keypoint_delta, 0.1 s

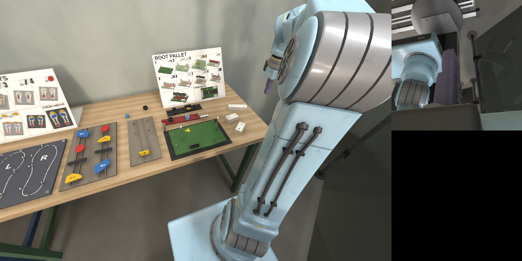R 265 300 484, 0 100 0, 94 0 34, 72. Camera 1448, 0 73 69, 100 0 0

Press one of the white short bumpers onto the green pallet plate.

hold
